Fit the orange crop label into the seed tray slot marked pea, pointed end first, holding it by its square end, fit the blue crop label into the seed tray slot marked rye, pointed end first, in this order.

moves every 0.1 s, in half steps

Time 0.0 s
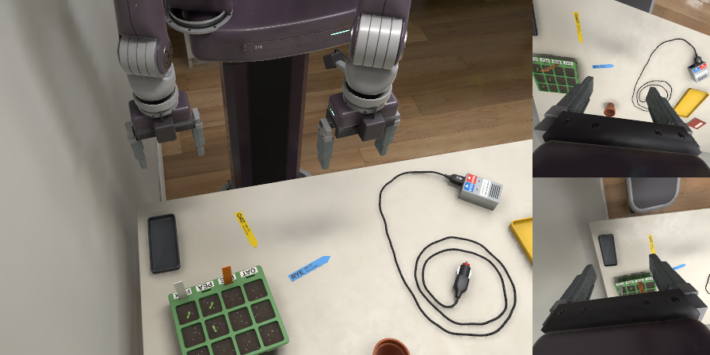C552 R452669387500600500596500529094e457546411 L532657378500600500596500529094e543550425

R501498503500500500460 L501498503
R505500496500492500460
R509502487500480500460
R520506472500462500476
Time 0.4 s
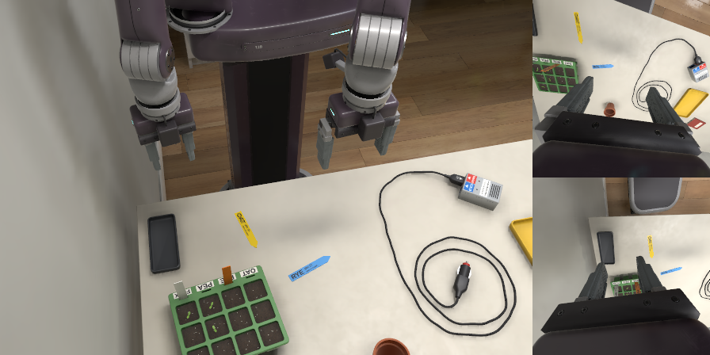C552 R454670385500600500592500539037e457547410 L532657379500600501596500529094e543550425

R528508456503442499500
R535512444503426499500
R539514437501418498500
R540514435501416498500
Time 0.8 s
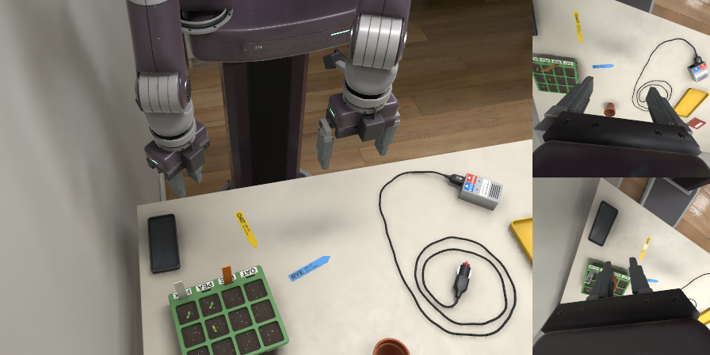C552 R461673371499600502556498583030e462551402 L532657378500600501596500529094e543550425

R541512438501418498500
R542512436499422497500
R540514435497426496500
R540516435497430496500
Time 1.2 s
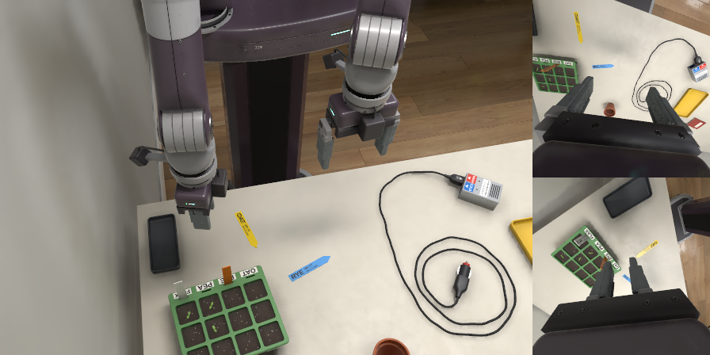C552 R470677357499600503501497600030e467558393 L532657378500600501596500529094e543550426

R539516437497436496500
R532524445496450498500
R526538457494466499500
R516542475494482499500
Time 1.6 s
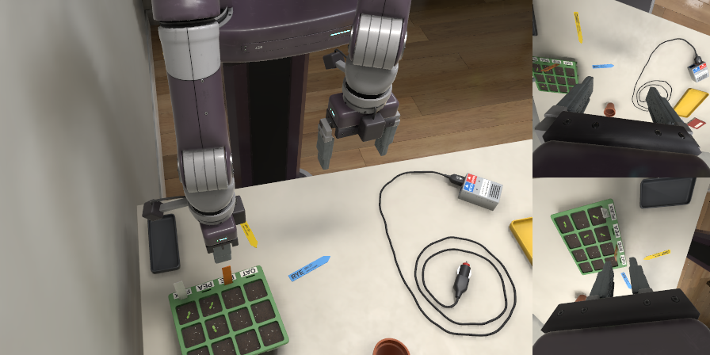C552 R476684346499600501468499595030e472567386 L532657378500600501596500529094e543550426

R507536490496492498500
R503522499
R501508503
hold
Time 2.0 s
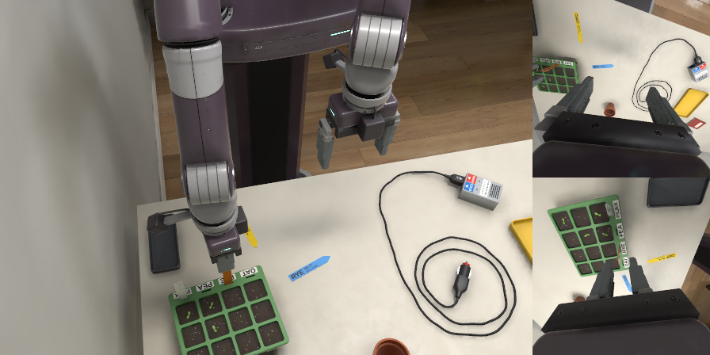C552 R477688345500600500466500594030e472572383 L532657378500600501596500529094e543549426

hold
hold
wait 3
R500496504
hold
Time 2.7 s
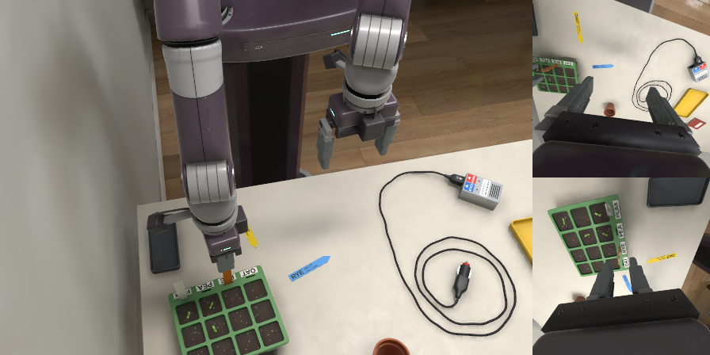C552 R477688345500600500466500594030e472572384 L532657378500600501596500529094e543550426

hold
R504500502499500502484
R504510500
R504522500
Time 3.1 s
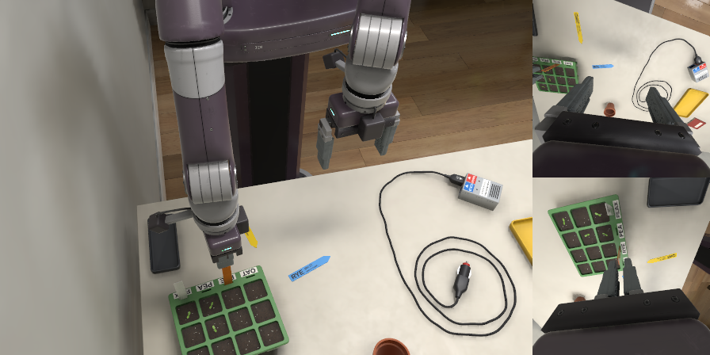C552 R477689345500600500466500594014e473573383 L532657379500600501596500529094e543550426

R503534499
R503540499497502501500
R502534501
R501524503
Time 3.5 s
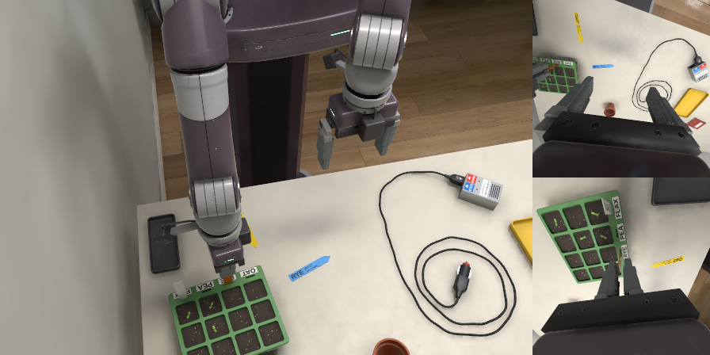C552 R478697344499600499467500594014e473579380 L532657378500600501596500529094e543550426

R501514503
hold
hold
R501496503500500500486
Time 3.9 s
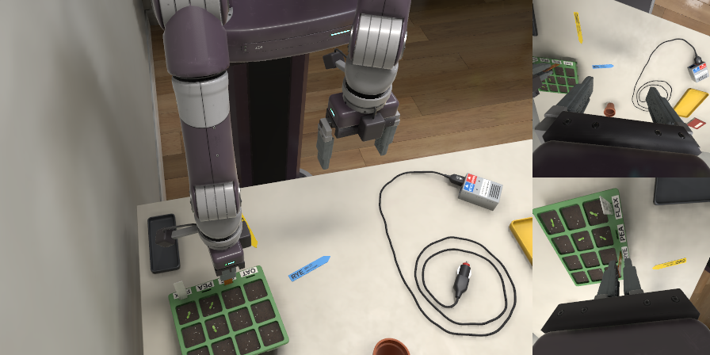C552 R478699344499600499467501594014e473581380 L532657378500600501596500529094e543549426

hold
hold
hold
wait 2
R501486503
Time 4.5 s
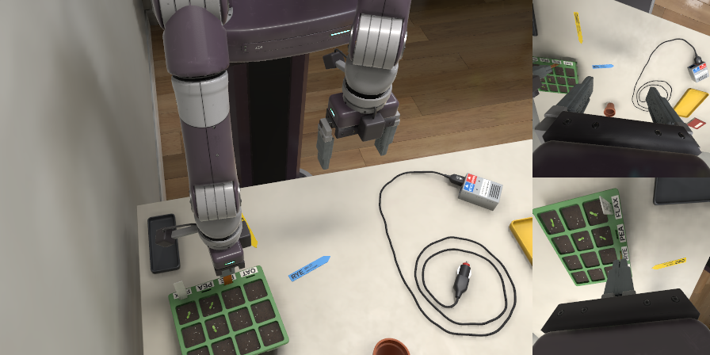C552 R478699344499600499467501594000e473581380 L532657378500600501596500529094e543550426

R501470503
R501458503
R497454501
R481464494
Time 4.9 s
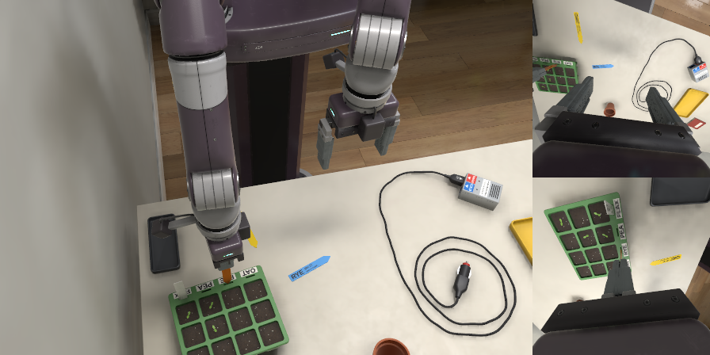C552 R477691344499600499467501594000e473574382 L532657379500600501596500529094e543550426

R463478489
R458494486
R461504488
R474510493
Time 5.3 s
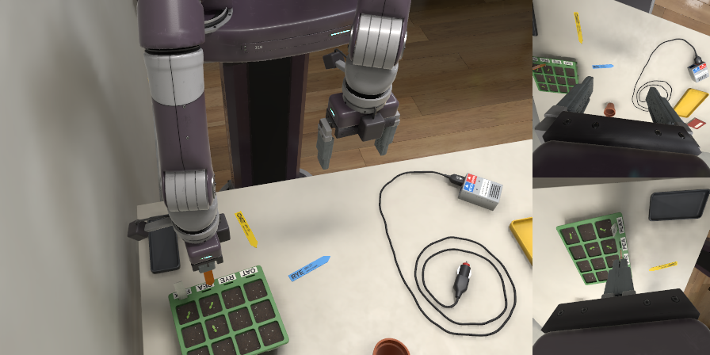C552 R469689341499600499467500594000e467574382 L532657378500600501596500529094e543550426

R490512497
R499508502
hold
R501498503
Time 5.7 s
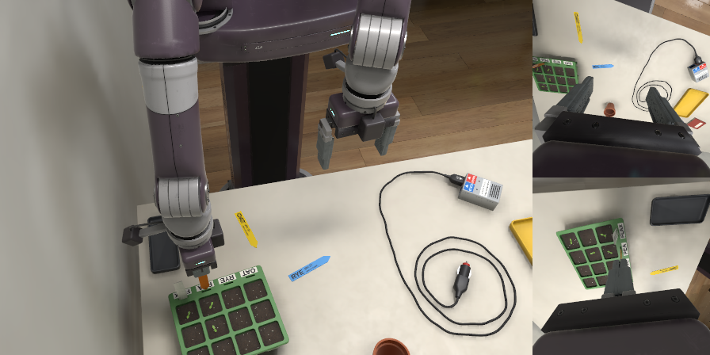C552 R467691341499600499467500594000e466576381 L532657378500600501596500529094e543550426

hold
hold
R501500503
R501502503
R502504501
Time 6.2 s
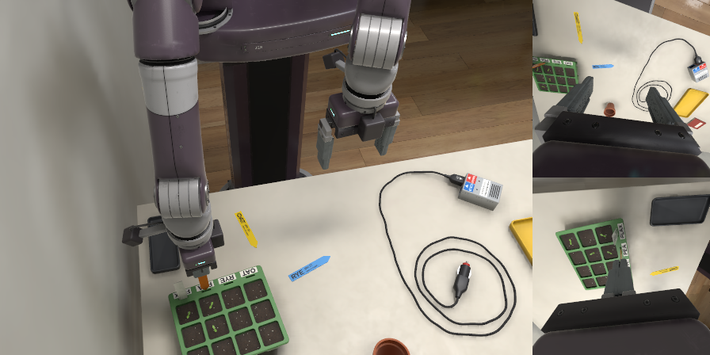C552 R467692341499600499467500594000e466576381 L532657378500600501596500529094e543550426

R502508501
R501510503
R501510503
hold
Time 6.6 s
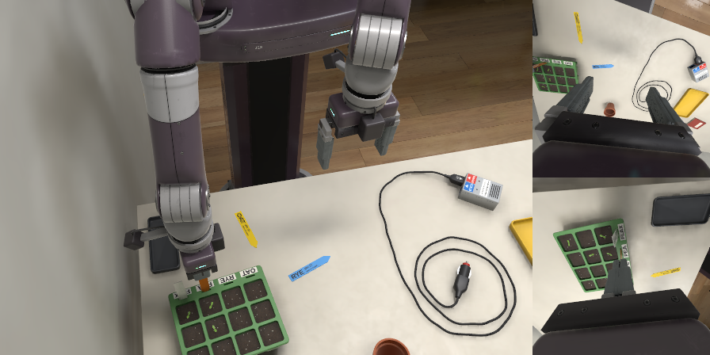C552 R467695341499600499467500594000e466578380 L532657378500600501596500529094e543550426

hold
hold
R501504503
R501510503
R501512503
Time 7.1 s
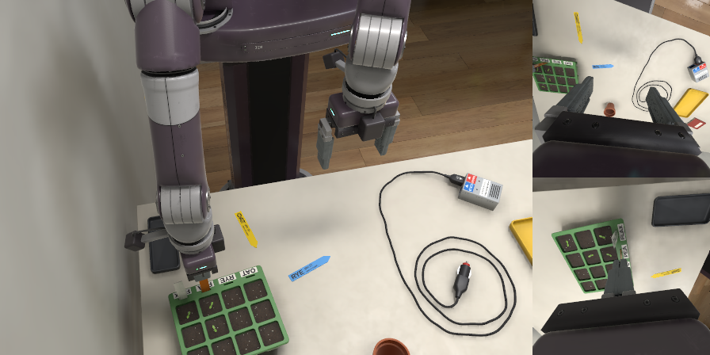C552 R467696341499600499467500594000e466579379 L532657379500600501596500529094e543550426

R501514503
R501514503
R502510501500500500522
hold
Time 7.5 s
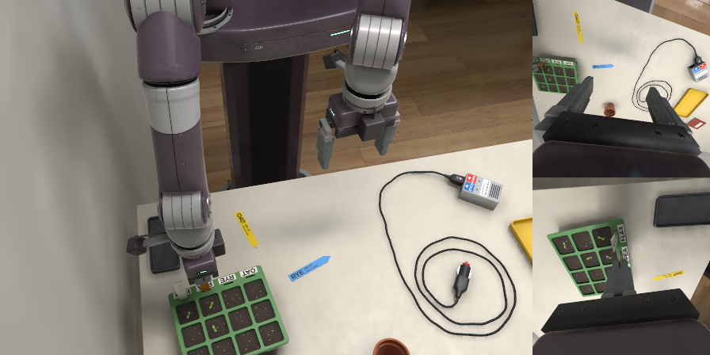C552 R467699340499600499467500594014e466582378 L532657378500600501596500529094e543550426

R501500503
hold
hold
hold
R501484503 L500510500500490500460
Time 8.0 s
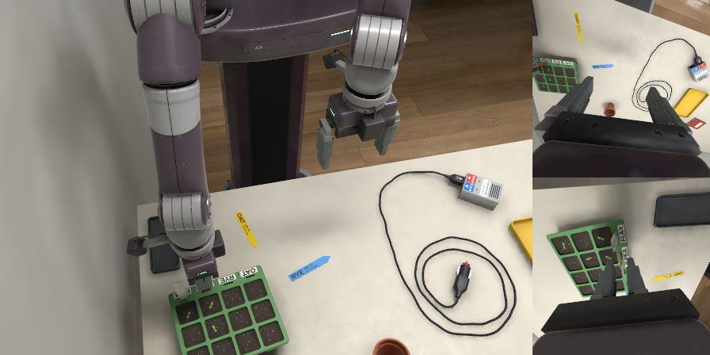C552 R467699341499600500467500594022e466582378 L532657378500600501595500530092e543550426

R501468503 L497522494502476501460
R501448503 L491538488503456499460
R502436501 L487554482504438497482
R503444504 L483564477502426496500
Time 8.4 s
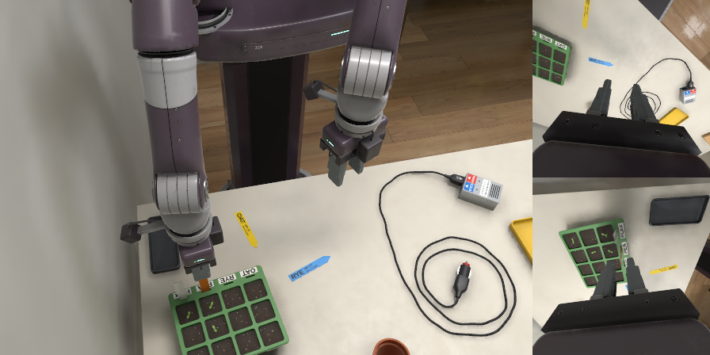C552 R467688341499600499467501594022e466574381 L530667375501600504577497563036e541557419

R501460503 L481570476499420497500
R502480501 L482572474499418497500
R502492501 L482570474499418497500
L482570474496420498500
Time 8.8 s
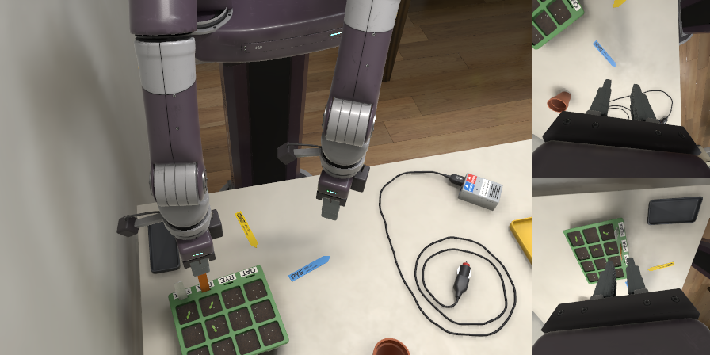C552 R467684340499600499467500594022e466571383 L525683369501600505526494597036e537571410

L482570474495422497500
L480570473494426499500
L480572473493430501500
L482572474493436501500
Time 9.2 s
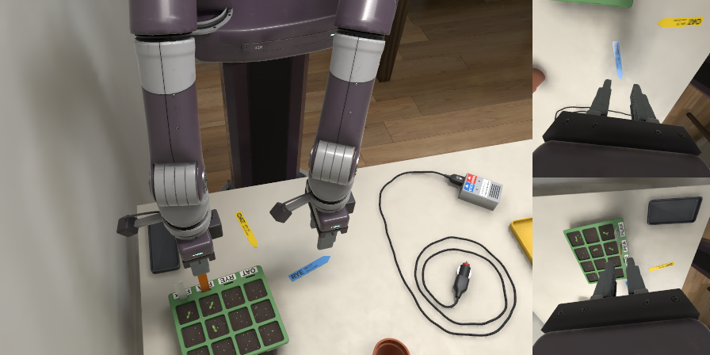C552 R467684340499600499467500594022e466571383 L521699362501600503471497596036e534586404

L485574478493444501500
L489574483495464502500
L492572489495484502500
L496556495495494502500
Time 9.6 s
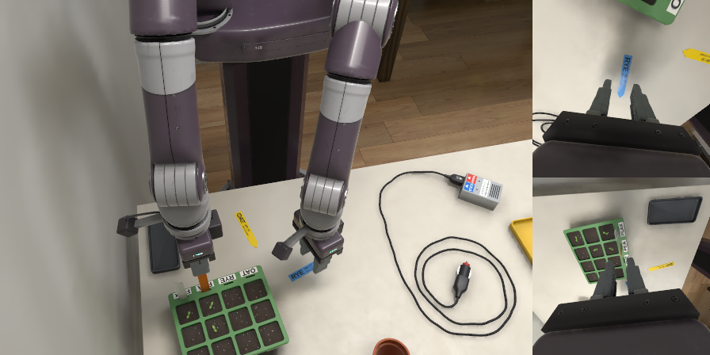C552 R467684340499600499467500594022e466571383 L519715359500600501450499586036e532603402

L500538500
L501518503
L501504503
hold
hold
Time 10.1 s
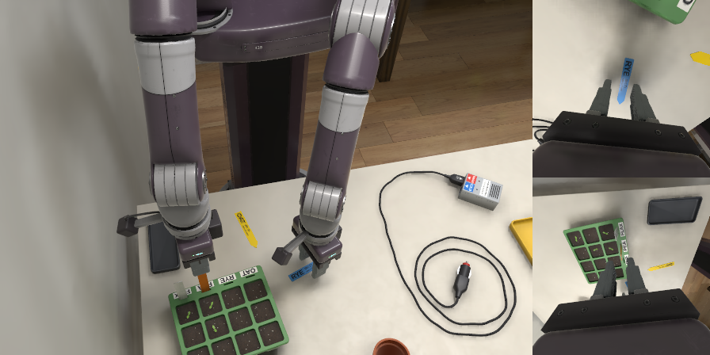C552 R467684340499600500467500594022e466571383 L518719359500600500450500586036e532608402

hold
hold
hold
L503496504
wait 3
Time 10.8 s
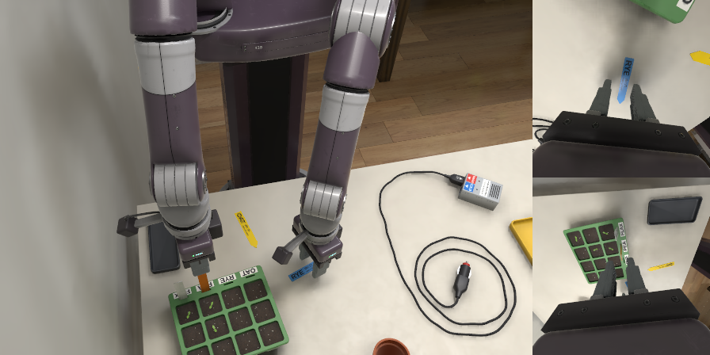C552 R467684340499600500467500594022e466571383 L519719359500600500450500586036e532607402

L504508509500500500485
L508516515500498500500
L508518515
L504516509
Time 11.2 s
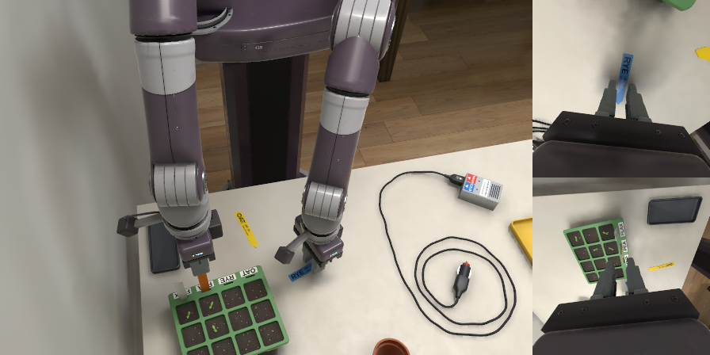C552 R467684340499600500467500594022e466571383 L520722361500600500449500586021e532609402

L503516506
L503512504
L501506503
hold
hold
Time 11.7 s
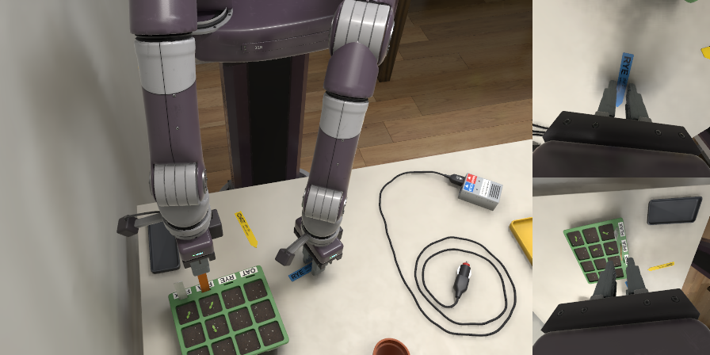C552 R467684341499600499467500594022e466571383 L520725362500600500449500586021e532611402

L501500503500500500497
R501498503
L502500501500500500497
hold
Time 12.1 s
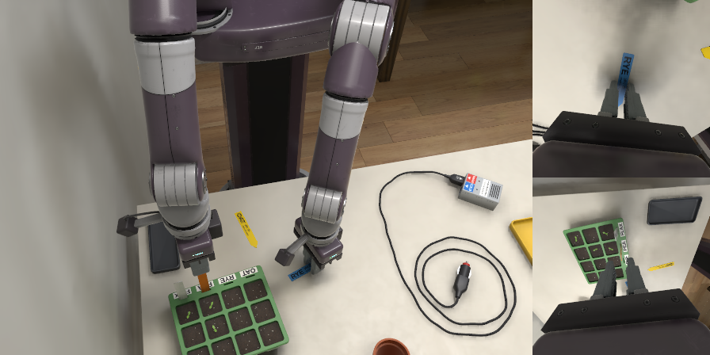C552 R467684341499600499467500594022e466571383 L520725362500600500449500586016e532612402

L502500501498500499497
hold
hold
hold
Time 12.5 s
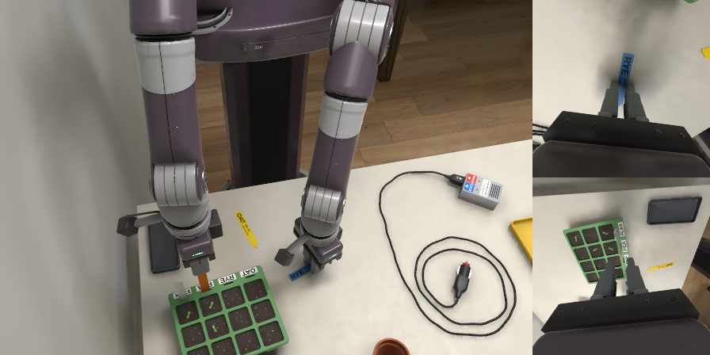C552 R467684341499600499467500594022e466571383 L520725362500600500449500586016e532612402

L499500502493500512500
R503498504500500500508 L499498502489500521500
R505494512502508496500 L501500503487500525500
R508490523506518494500 L503498504486500522496
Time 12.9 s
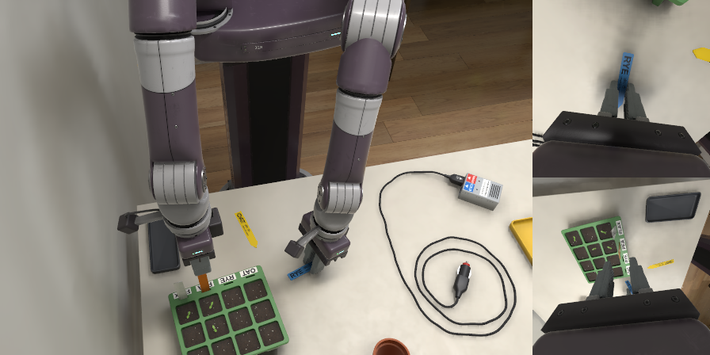C552 R468684342501600501471500596030e466570383 L519724361485599492449500586016e536608402

R514484537513534489500 L504488505491500513508
R521478550519550481500 L503474504
R526476562524560477500 L497456510501504503500
R528474565527566476500 L493444521504510505500
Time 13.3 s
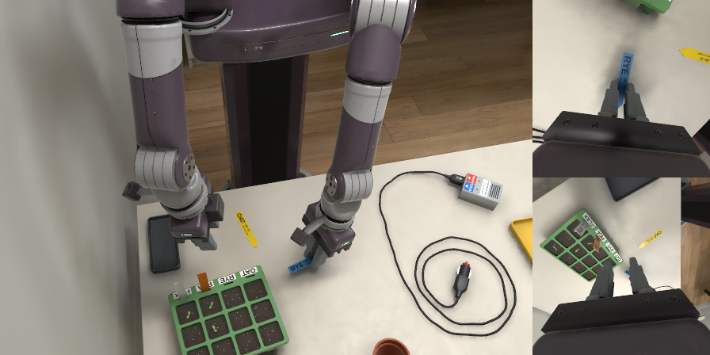C552 R472680353517598512509486599030e463566386 L519717363481598490451499587016e538602403

R529472564530570473500 L489442533508516511500
R530470562533572472500 L484444542508520518500
R530470562536572472500 L480444546507522524500
R531470560537570470500 L480444546505524528500
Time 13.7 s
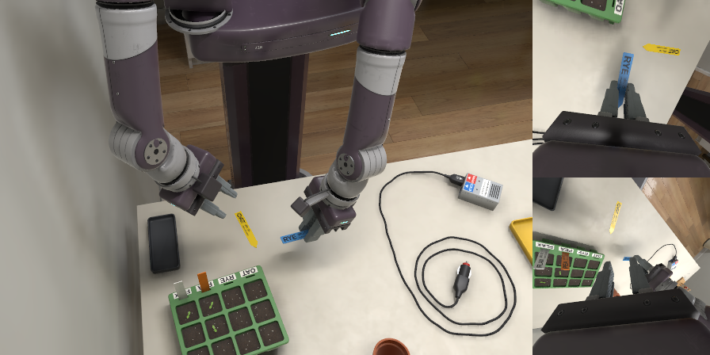C552 R478674366545587518552458575030e457563390 L516705371467594498465489593016e541592406

R529470559539568471500 L480444546500524534500
R528468558540566472500 L478444545496522537500
R528470558539562474500 L477442542489518537500
R529474555537556477500 L478442540484514537500
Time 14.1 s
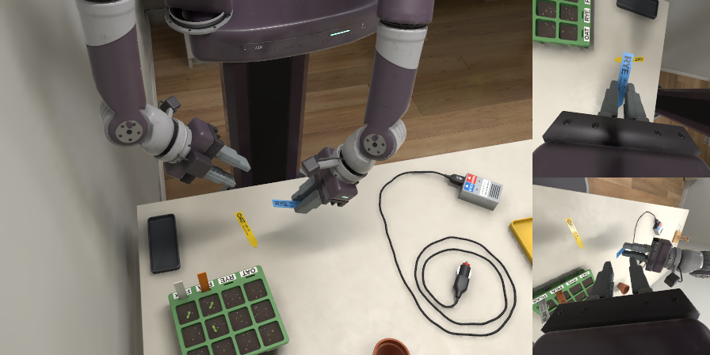C552 R484668379569571513566431528030e451561394 L511693380443582499482489598016e547585412

R535490544528540481500 L482446538482510533500
R539506533518526487500 L485452533479508525500
R534514521510512494500 L489464524483506518500
R527518513 L494478515490502510500
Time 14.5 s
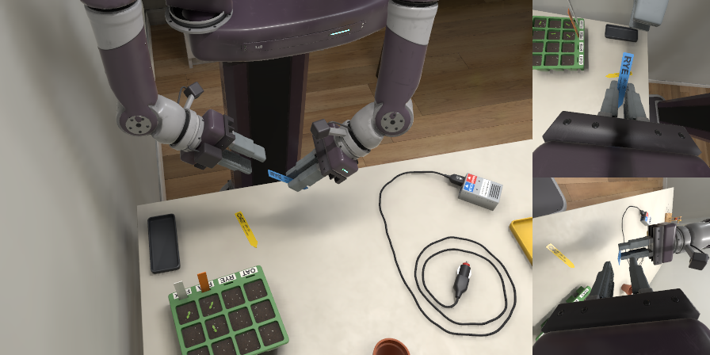C552 R492670385576564510564424508030e450564393 L508684386430571492487499599016e551580419

R516512504500500500500 L497490510495500504500
R505502503
L499496502
hold
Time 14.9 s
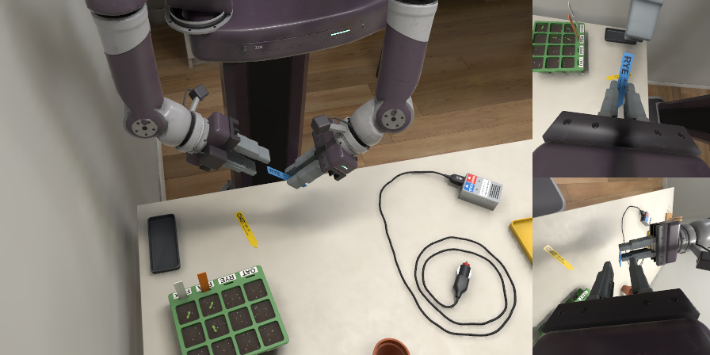C552 R493671385576564509564424508030e452565393 L507683386430571491487500599016e551580420

L501498503
hold
hold
R508506502500500500484
R514514503
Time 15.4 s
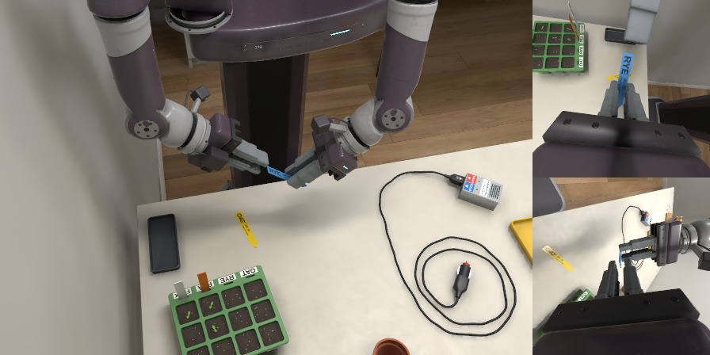C552 R494672385576564510564423508014e452566392 L507683386430571491487500599016e551580420

R519520503498500499500
R523520503
R524518506
R518514505500502500500
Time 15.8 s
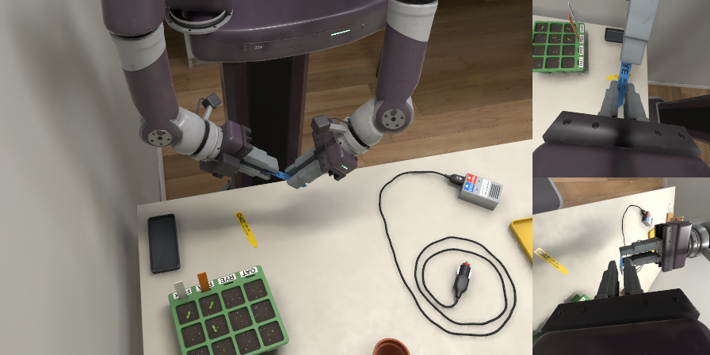C552 R499676385576564509564423508014e455570390 L507683386430571491487500599016e551580420

R510506503
R504500502
R501498503
R501498503500500500486
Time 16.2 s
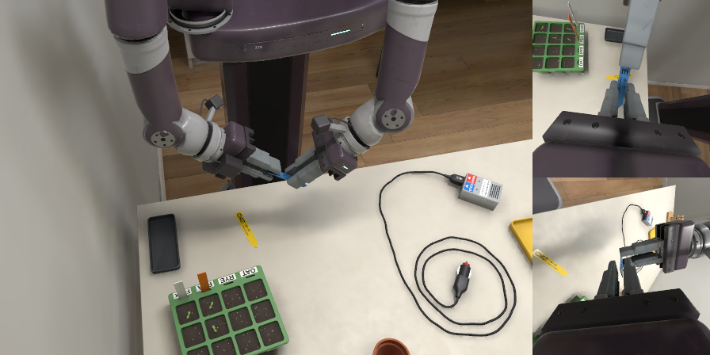C552 R500677385576564509564423508012e456571389 L507683386430571491487500599016e551580420

R501498503
hold
hold
L501498503499500502538
hold
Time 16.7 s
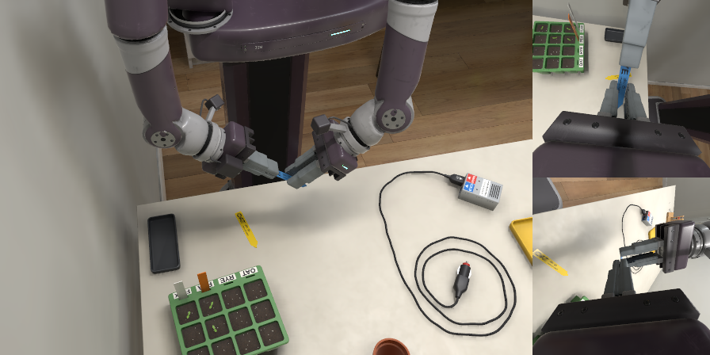C552 R500677385576564509564423508000e456571389 L507683386429570491488500599030e551580420

L502498501500500500500
hold
hold
hold
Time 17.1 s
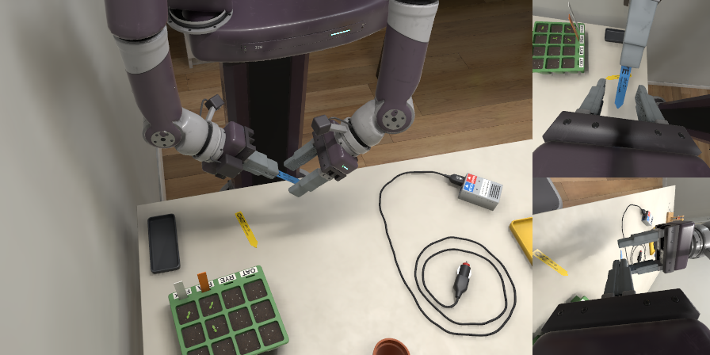C552 R500677385576564509563423507000e456571389 L507683386430570491488500599054e551580420

L511488506
R502498501497498501500 L526474507
R497500496492490502500 L541458509
R493502487486480504500 L552448510
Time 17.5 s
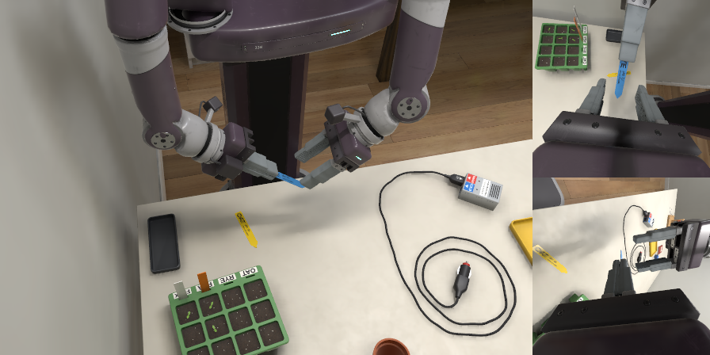C552 R499677384575565510564424514000e456571389 L514677387429570491487501599054e554575422

R487504474476460510500 L547454510
R478508465465442518500 L533468506
R471510457459432521500 L517484502
R471510453457426525500
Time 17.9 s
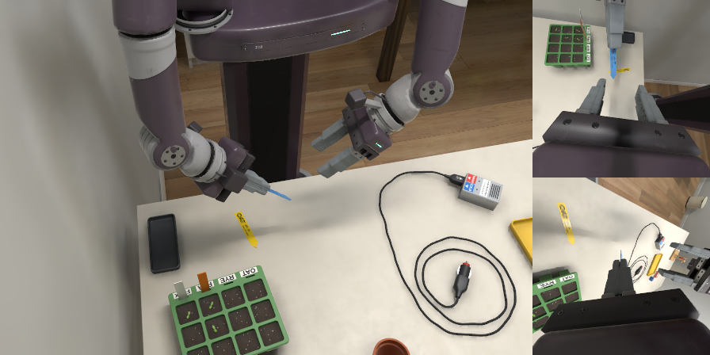C552 R494679376559578522555442559000e460569388 L520671388429570491487500599054e559569425

R469512449456424526500
R467510448458426527500
R467510448462430527500
R468508446464432528500
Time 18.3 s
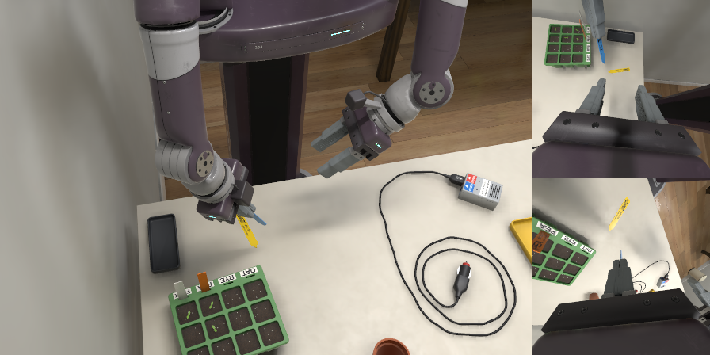C552 R486682364529593521520473594000e467568387 L520671388429570491488500599054e559569425

R469508444468436526500
R470508443469440524500
R471508444472448521500
R473506445476454519500
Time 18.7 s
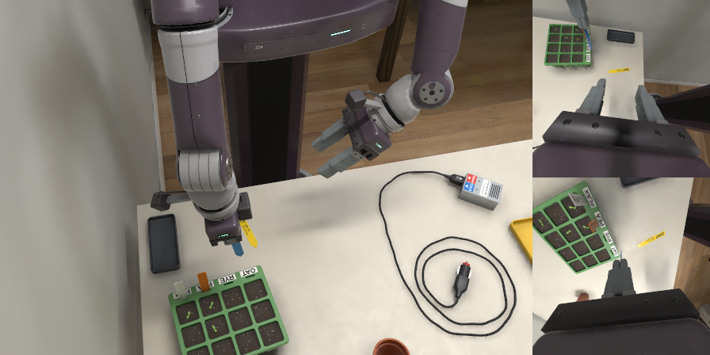C552 R480684350507599508480494598000e471569386 L520671388429570491488500599054e559569425

R476512455481466515500
R483520468485478510500
R491524484492488507500
R497524496
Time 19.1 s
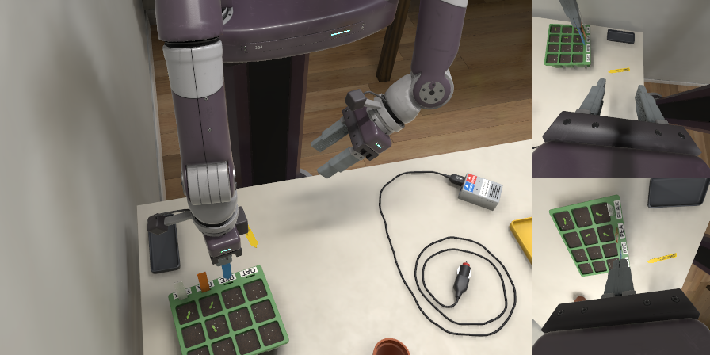C552 R477689344500600500465500594000e472572384 L520671388429570491488500599054e559569425

R501514503
R501504503
hold
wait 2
R501500503
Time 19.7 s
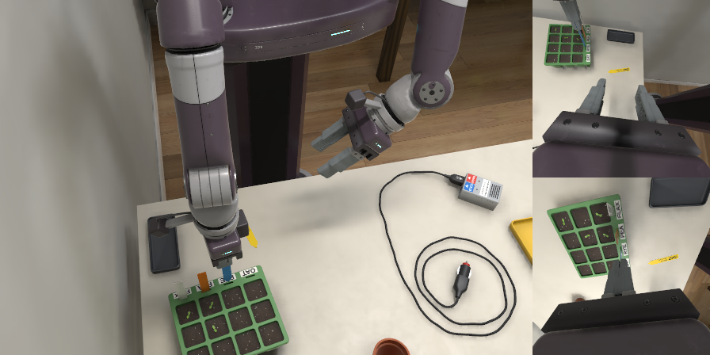C552 R477690344500600500466500594000e472574383 L520671388429570491488500599054e559569425

R501504503
R501508503
R499510502
R499510502
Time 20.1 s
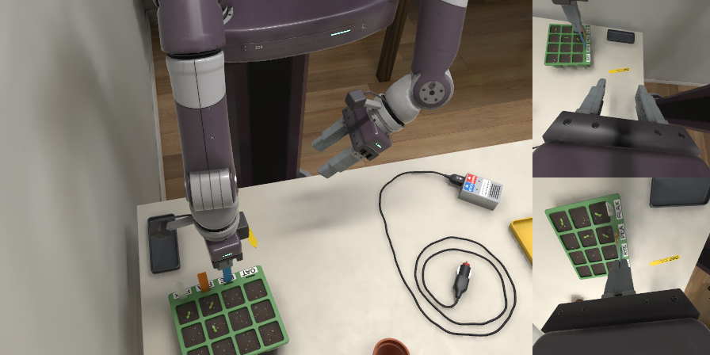C552 R477692344500600500466500594000e473576382 L520671388429570491488500599054e559569425

R501508503
R502504501
hold
hold
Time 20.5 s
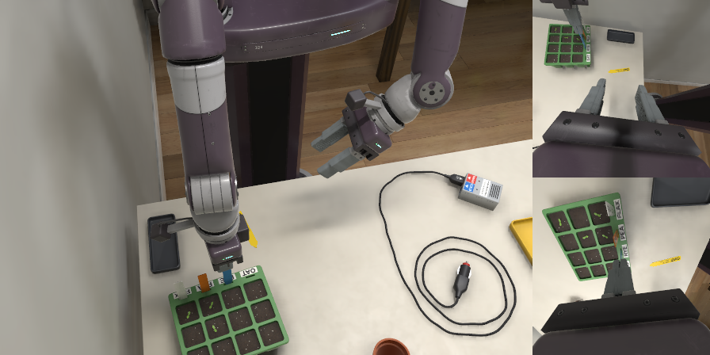C552 R477693344500600500466500594000e473577382 L520671388429570491488500599054e559569425

hold
R499504502
R499510502
R501514503
R501514503
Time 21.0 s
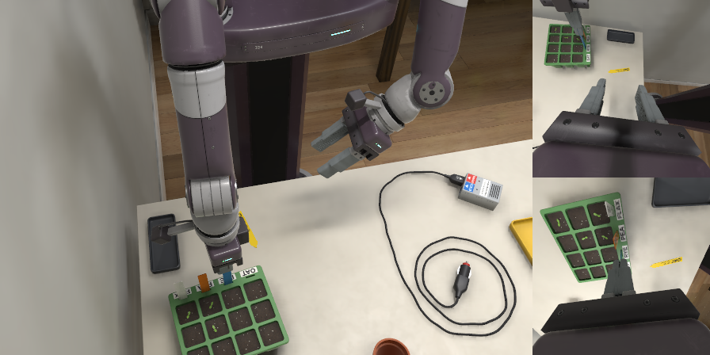C552 R477696344500600500466500594000e473579381 L520671388429570491488500599054e559569425

R501512503
R501510503498500499522
R501506503
hold
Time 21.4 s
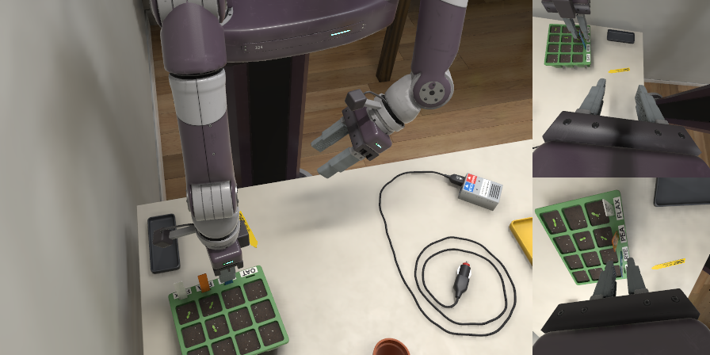C552 R477698344500600499465501594022e473580380 L520671388429570491488500599054e559569425

hold
hold
hold
R499482502
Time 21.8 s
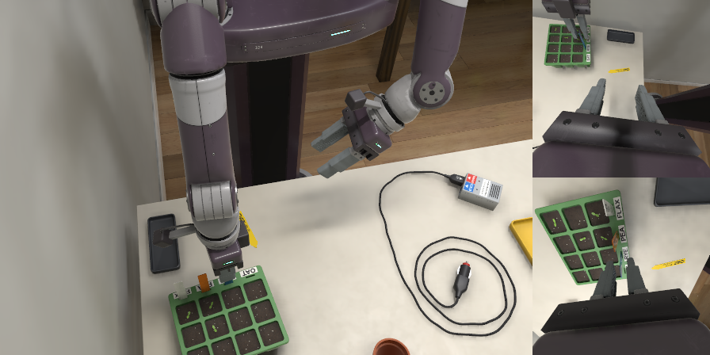C552 R477698344500600499466501594022e473580380 L520671388429570491488500599054e559569425

R500462504
R499436511
R498416520502500501540
R497414539502500501540
